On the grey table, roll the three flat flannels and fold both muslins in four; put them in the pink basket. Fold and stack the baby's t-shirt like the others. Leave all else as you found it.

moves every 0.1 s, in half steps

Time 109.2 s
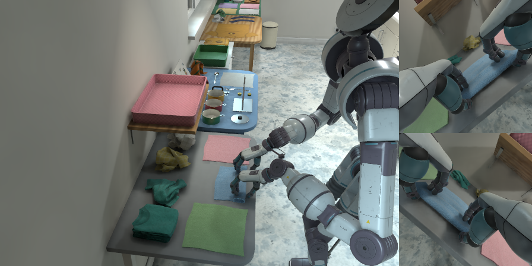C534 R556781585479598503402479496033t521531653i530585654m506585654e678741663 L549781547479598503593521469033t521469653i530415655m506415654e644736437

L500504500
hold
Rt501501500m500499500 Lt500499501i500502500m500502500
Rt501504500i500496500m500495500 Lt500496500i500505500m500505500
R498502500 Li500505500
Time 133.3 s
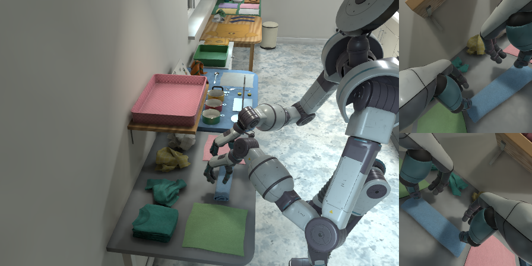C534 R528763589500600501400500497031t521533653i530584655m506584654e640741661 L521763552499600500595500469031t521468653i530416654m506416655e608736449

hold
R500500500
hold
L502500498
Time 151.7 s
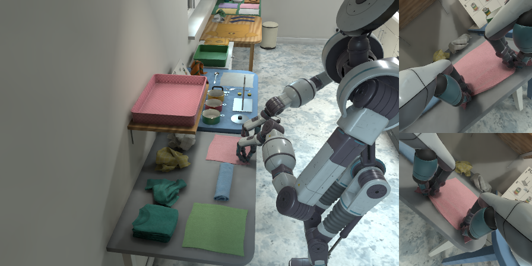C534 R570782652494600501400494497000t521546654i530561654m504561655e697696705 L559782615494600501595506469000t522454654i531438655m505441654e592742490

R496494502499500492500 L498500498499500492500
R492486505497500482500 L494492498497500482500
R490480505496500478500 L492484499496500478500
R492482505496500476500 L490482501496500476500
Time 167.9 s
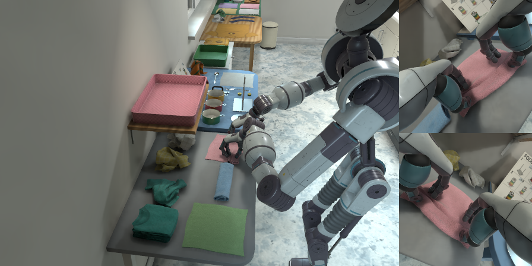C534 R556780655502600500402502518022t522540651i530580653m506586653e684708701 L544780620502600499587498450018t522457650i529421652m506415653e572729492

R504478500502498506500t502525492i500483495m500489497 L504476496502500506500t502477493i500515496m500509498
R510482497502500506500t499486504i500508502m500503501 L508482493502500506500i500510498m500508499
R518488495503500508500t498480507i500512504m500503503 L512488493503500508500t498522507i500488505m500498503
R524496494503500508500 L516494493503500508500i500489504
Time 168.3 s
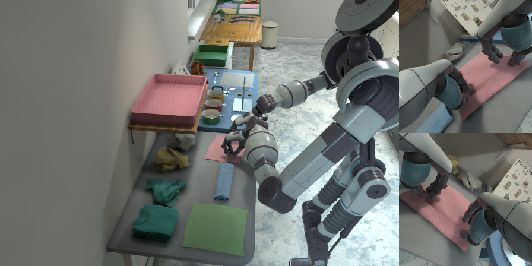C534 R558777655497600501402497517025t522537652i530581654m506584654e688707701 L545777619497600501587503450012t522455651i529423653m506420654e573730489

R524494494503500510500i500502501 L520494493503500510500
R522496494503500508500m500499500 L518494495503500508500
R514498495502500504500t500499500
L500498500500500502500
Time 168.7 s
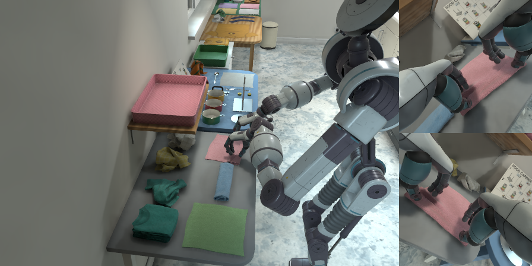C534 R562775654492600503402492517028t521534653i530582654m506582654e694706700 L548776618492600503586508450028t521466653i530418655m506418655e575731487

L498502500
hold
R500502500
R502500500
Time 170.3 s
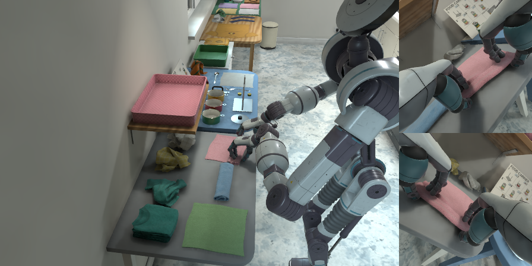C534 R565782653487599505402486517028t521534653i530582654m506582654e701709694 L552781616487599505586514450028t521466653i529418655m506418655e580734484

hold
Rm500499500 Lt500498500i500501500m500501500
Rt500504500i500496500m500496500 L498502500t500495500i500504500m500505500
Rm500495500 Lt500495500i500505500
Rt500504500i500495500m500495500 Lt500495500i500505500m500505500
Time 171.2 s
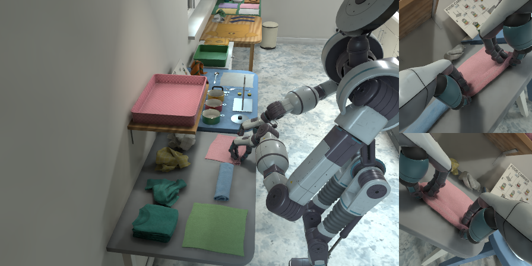C534 R565782653487599505402486517013t522540653i530574655m506573655e701709694 L552781616487599505586514450011t522458653i530427655m506427655e580734484

Rt500504500i500494500m500494500 Lt500495500i500507500m500506500
Rt499504500i500494499m500494499 Lt500495500i500507499m500507499
Rt499504500i500493499m500494499 Lt500495500i500508499m500507499
Rt499505500i500493500m500494500 Lt499494500i500508499m500507499
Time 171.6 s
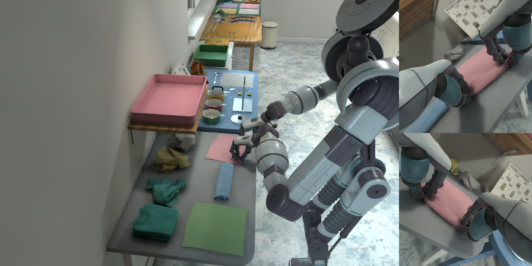C534 R565782653487599505402486517003t522544654i530568655m506567655e701709694 L552781616487599505586514450001t522455654i530432656m506434655e580734484

Rt500506500m500495500 Lt500494498i500506498m500503499
Rt499507499i500493498m500494499 Lt501480493i499515494m500508496
Rt500513496i499490496m500495497 Lt503467487i499521491m501511494
Rt502525491i499482493m501491496 Lt504461484i499523489m501512494
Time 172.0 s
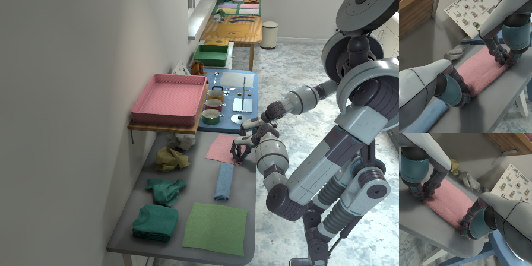C534 R565782653487599505402486517000t522545654i530566656m505564655e701709694 L552781617487599505586514450000t521455654i528437655m506439654e580734484

Rt503535485i498474489m501488494
Rt503535485 Lt505462484
Ri497475489
Rt503536485
Ri498475489
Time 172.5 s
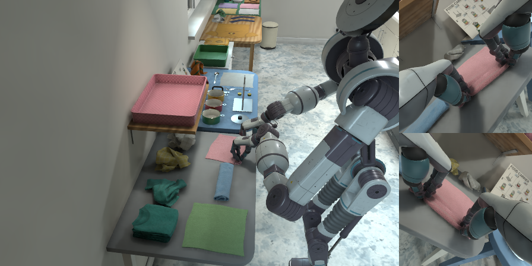C534 R565782653487599505402486517000t522545654i530564655m504560654e701709694 L552781616487599505586514450000t522453654i529434656m506439654e580734484

Rm503491495
R504500500500500498500 L504502500500500498500
R508500497500500496500 L508500497500500496500e496496498
R512498495498500496500m500490494 L512498495498500496500
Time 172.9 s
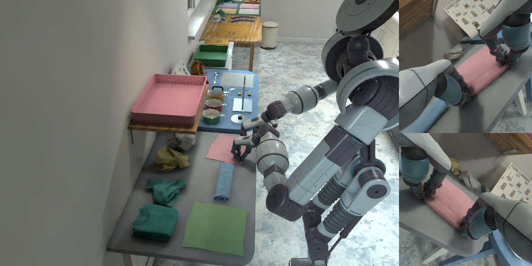C534 R566782653488599505402488517000t523545654i531564655m507561654e701708695 L553781616488599505586513450000t522453654i529434656m506439654e580734484

R512498495498500496500 L512496495498500496500
R518498495498500494500 L518498495498500494500
R522498493 L522498493498500494500
R524498492498500496500 L525498490498500494500
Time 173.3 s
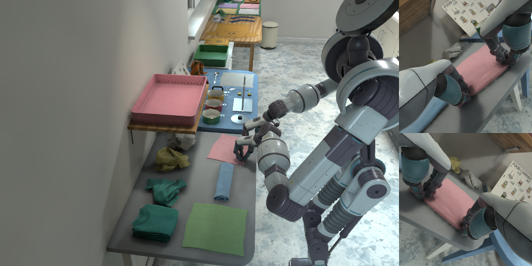C534 R570781651491600503402491517000t522545654i531564655m507560654e702706696 L557781615492600503586509450000t522453654i529434656m506439654e581734483

R523498490500500496500 L523498490
R518498493500500496500 L516498495
L508500497500500498500
hold
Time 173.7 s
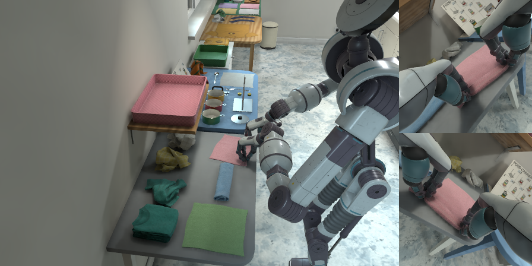C534 R573781650493600503402493517000t522545654i531564655m507560654e704705696 L560780613493600503586507450000t522453654i529434656m506439654e582735482

hold
hold
hold
R496494502497500490500 L498496502495500490500
R494490502493500480500e452478537 L494490502493500482500e477488516
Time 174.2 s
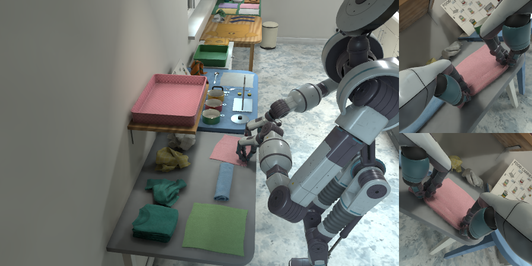C534 R573780650495600502402495517000t522545654i531564655m507560654e703704697 L560780613495600502586505450000t522453654i529434656m506439654e581735483

R490486505490500477500e441474542 L490486505492500476500
R492488505490500475500e444478536 L490488503492500474500
R488488505490500475500e440486528 L488488505490500475500
R482486507490500473500e435492522 L482486505490500475500
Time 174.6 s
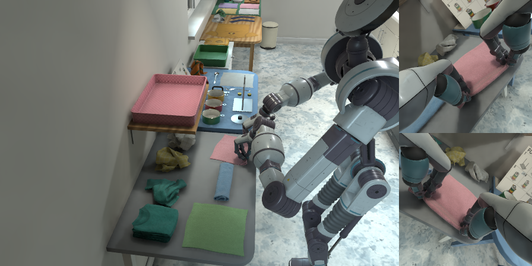C534 R572778651512599496402512517000t522545654i531564655m507560654e691700705 L559777614512599496586488450000t522453654i529435656m506440654e576732487

R480490507490500471500e435498517 L480490507490500471500
R478490507490500471500e437502512 L478492507490500471500
R476494508490500473500 L476494508490500471500
R475498510490502473500 L475498510490500473500
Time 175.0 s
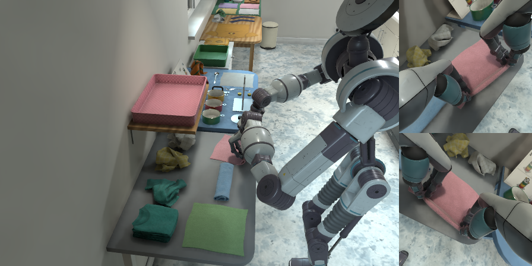C534 R569776652531594489407532515000t522545655i531564655m507560654e679701707 L555776615531594489581467452000t522453654i529435656m506440654e572729494

R473498510490502471500 L475498510490500473500
R473500510488500471500m500491495 L475502510490500473500
R475504510490500475500 L475506510490500475500
R477510510490500477500 L476510508492500474500
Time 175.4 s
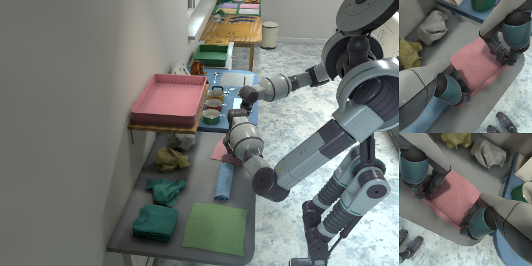C534 R564776654548586482415551513000t522545655i531564655m505560653e666706705 L551776617548586482573449455000t522453654i529435655m506440654e568727502

R476514508492500476500 L476512508492498476500
R478512507493500478500 L478512507493498478500
R486508505495500486500 L486508505495500486500
R494502502
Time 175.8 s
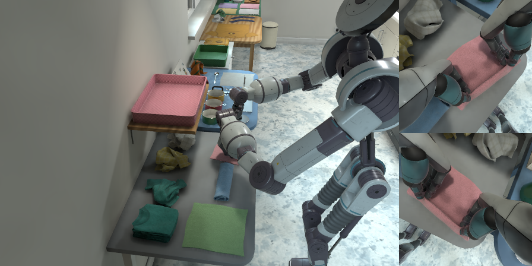C534 R561778655560577478423563510000t522545655i530564655m505559653e657710702 L547777618561576478565437458000t522453654i529435655m506440653e566725509

hold
hold
hold
hold
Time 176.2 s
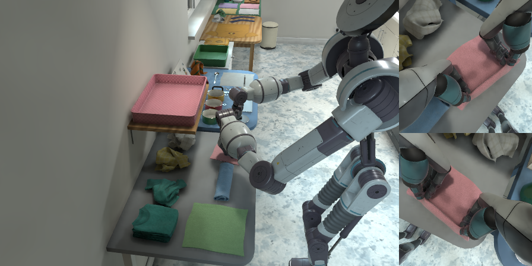C534 R561778655560577478423563510000t522545654i530564655m505559653e657710702 L548777618561577478565437458000t522453654i529435655m506440653e566725508

L498502500
L498502500
hold
hold
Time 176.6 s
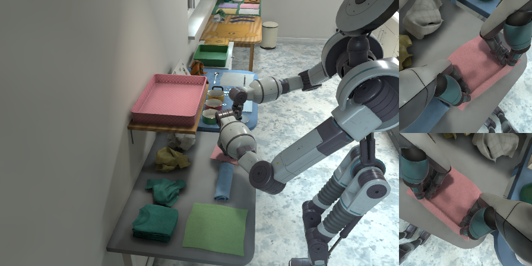C534 R561778655560577478423563510000t522545654i530564655m505559653e657710702 L547778618561577478565437458000t522453654i529435655m506440653e566725509

R492502503500500498500 L492502503
R482502507500500496500 L482504507498500496500
R476504508498500494500 L477504510
R478504507 L478502507498500496500
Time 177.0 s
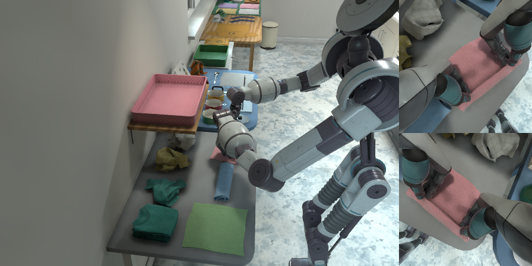C534 R558778656562575477424565509000t522545654i530563655m505559653e653711700 L545778619562575477564435459000t522453654i529435655m506440653e565724511

R488502505 L488502505
hold
R500498500500500500500
hold
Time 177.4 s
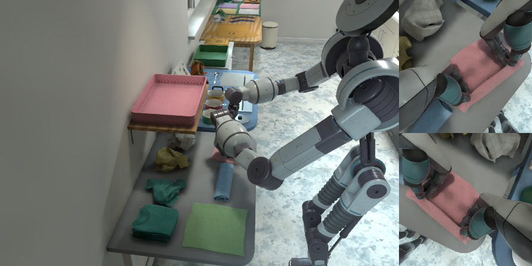C534 R557778656562575477425565509000t522545655i530563655m505559653e652711700 L543778620563575477563434459000t522453654i529435655m506440653e565723513

hold
hold
Rt503533486i498479490m501494496 Lt503467486i499522490m501506496
Rt501519493i499493497m501503499 Lt502483493i500509496m500497499
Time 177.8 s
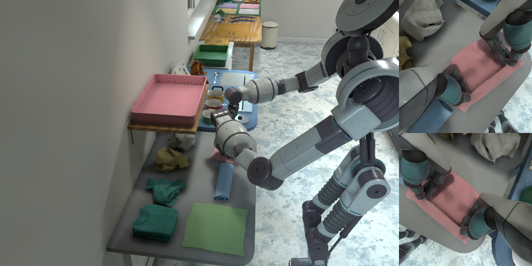C534 R556778656562575477425566509000t522545654i530564655m505559653e652711700 L543778620563575477563434459000t522453654i531435655m506440653e565723512

Rt500501498i499506499m501513501 Lt499500498i499494499m500487501
Rt499494499i499511500m501515501 Lt498507499i499486500m499486501
Rt500492500i500514500m500514502 Lt499509500i499488500m499486502
Rt500493500i500508499m500507501 Li499493500m500494501
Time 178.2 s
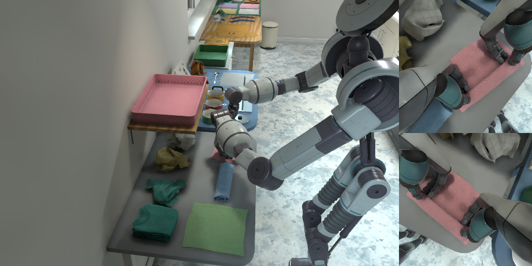C534 R556778656562575477425566509014t521541653i530576655m506575654e652711700 L543778620562575477563434459013t521458653i530423655m506426654e565723512

Rt500498500i500501499m500501500 Lt500502500i499500499
Rm500499500 Lm500498500
hold
Rt500503500 L500500500m500497501
Rt501507498i500498499m500498499
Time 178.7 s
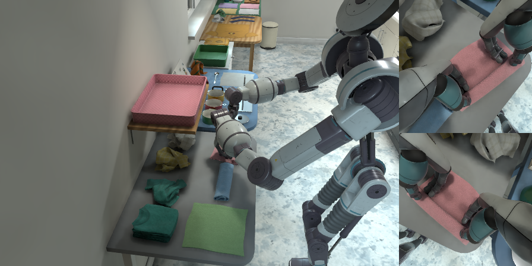C534 R556778656562575477425566509015t521541653i530577654m506576655e652711700 L543778620562575477563434459016t521460653i529423654m506424654e565723512

Rt501509498i500496499m500497499 Li500501500
Rt500506498m500498499
Rt500502500i500499500
R496500502502500504500t500499500 L494500502502500502500
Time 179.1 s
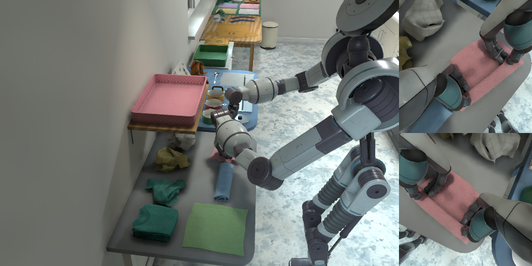C534 R556778656562575477425565509006t522547651i530573653m506574653e652711700 L543778620562575477563435459016t521460653i529424654m506424654e565723512

R488500505503500508500t500497501i500502500 L488500505505500508500m500497501
R484498505505500512500t500497501i500502501m500501501 L484500505505500512500
R484498505505500514500t499497501 L484500505505500514500
R486498507507500516500t499494501i500501501m500502501 L484498505505500516500
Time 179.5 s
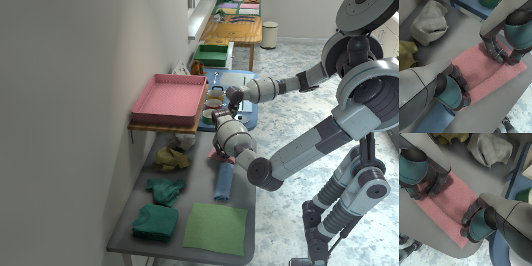C534 R553778657556580480420559511011t522544652i530576654m506575654e653711700 L540778621556580480568441457017t521460653i529424654m506422655e565723511

R486498507507500518500 L486498505505500518500m499499500
R488498505507500520500 L488498505507500520500m500501500
R488498505505500520500 L486498505507500520500e497498480
R492492503505500520500 L490490503507500520500m500502499
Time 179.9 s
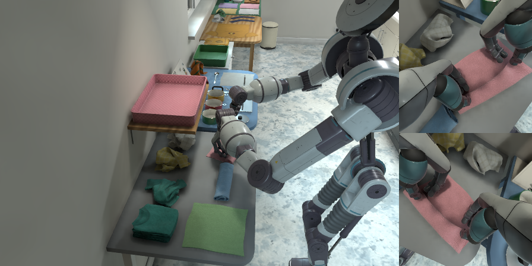C534 R550778659545588483413547513016t521540653i530576655m506576655e657710702 L536778622545588484576453454016t521460653i529424654m506423655e565723508

R496484500507500522500 L496482502507500522500
R500478498510500523500 L504480500507500522500
R504480498510500523500 L504480498508500524500
R502484500505500518500 L502484498507500518500
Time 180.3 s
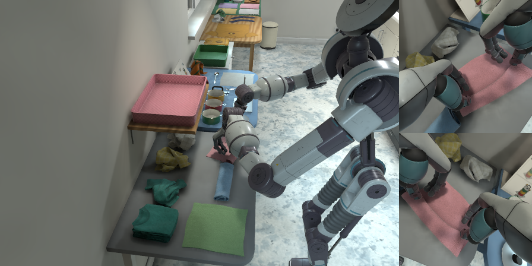C534 R549774659530595489407532516016t521540653i530576655m506576655e663708704 L536774622530595489582468452016t521460653i529424654m506424654e565723503

R502494500
hold
hold
hold
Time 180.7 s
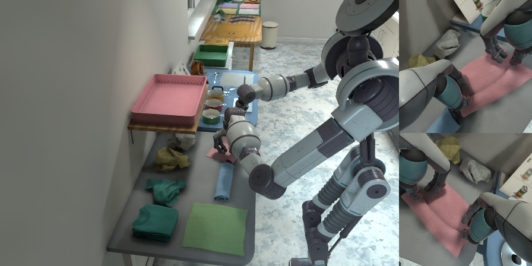C534 R549774659529595489406530516016t521540653i530576655m506576655e665707704 L536774622529595490582470452016t521460653i529424654m506424654e565724501

R500500500
L500498500
R502500502 L502498500
hold
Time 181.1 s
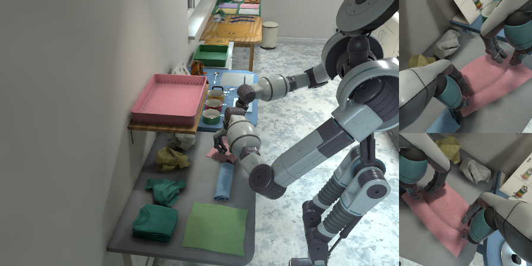C534 R550774659529595489406530516016t521540653i530576655m506576655e665707704 L536774622529595490582470452016t521460653i529424654m506424654e565724501

hold
hold
R512502493505504508500t500498500i500503500m500503500 L506500498503504508500t500503500i501497500m500497500
R523502488509508515500t500494500i500506500m500506500 L512500493507510518500t500506500i501494500m500494500
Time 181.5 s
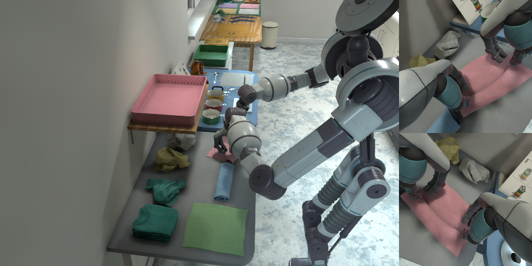C534 R551774658526596490405527518019t521539653i530578655m506578655e667707704 L536774622526596490582473450019t521462653i530422654m505422654e565724501

R533502484509510521500 L517500491509512521500
R531500484510512523500 L517498491509512521500
R531502482509512521500 L517502491509512521500
R531504484509510521500 L515504491509510521500
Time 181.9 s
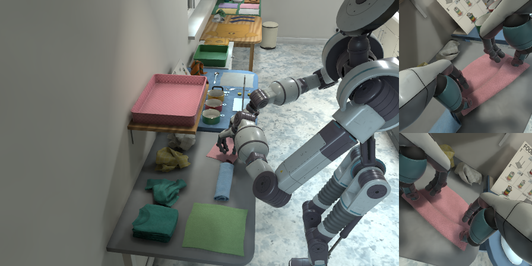C534 R556774655510599495404511527027t521534653i530582655m506582655e678707703 L539774620510599496581490442028t521466653i530418654m505418654e568726493

R531506484512506523500 L519506487510506523500e519510457
R533510484514502527500 L529508484512502527500e527516456
R533510482514500529500 L535510482514500529500
R533510482514500527500 L533510484514500527500
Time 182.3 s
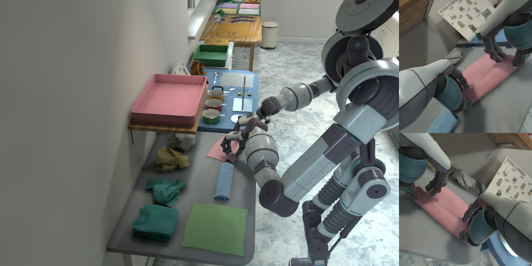C534 R562776653491600504405490529028t521534653i530582655m506582655e692709698 L544775617491600504580510440028t521466653i530418654m505418654e573729484

R521512489511500519500 L521512491509500519500
R512518493507500512500 L510518495507500512500
R502522500505500508500 L502520500504500506500
R502520500502500506500 L502520500502500506500
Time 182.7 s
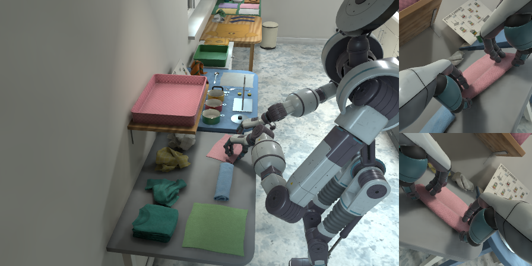C534 R564779652483598509406481528028t521534653i530582655m506582655e700713691 L546778617483598509578519441028t521466653i530418654m505418654e579732480

R502518498502500506500e511508487 L502518498502500506500
R504516498502500506500 L504518498502500506500
R504512500
L500504500
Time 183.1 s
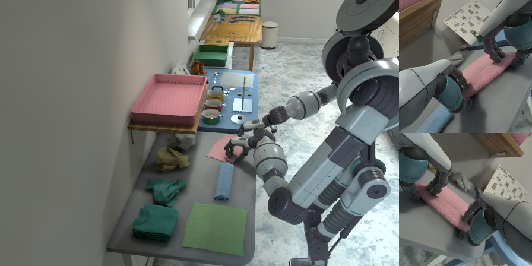C534 R564781651479597510407478528027t521534653i530582655m506582655e703714689 L546781617480597510578522441028t521466653i530418654m505418654e581734479

hold
R498502500
Rt500501501i500498500m500498500 L500502500t500498500m500501500
Rt500504501i500494500m500495500 Lt500495500i500504500m500504500
Rt501505500m500495500
